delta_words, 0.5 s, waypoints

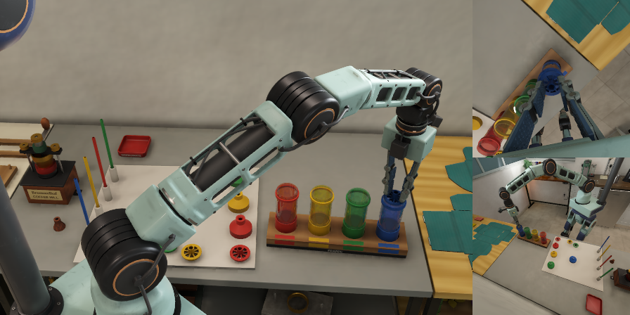R 353 874 927, 0 100 0, 76 0 -65, 27. Base. Camera 1058, -2 64 77, 100 3 0

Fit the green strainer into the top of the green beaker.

R left 54 up 63 near 5 ccw 6
